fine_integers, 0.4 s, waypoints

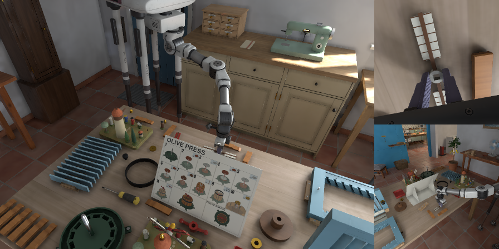R 855 -241 20, -1 -1 -100, -38 92 -1, 22. Base. Camera 1358 -1027 972, -53 55 -64, 71 70 2
85467,-24096,2023,6097,-30746,103,2172,0,0,0

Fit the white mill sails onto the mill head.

84556,-22837,12166,6173,-30445,829,1683,-4,-5,1
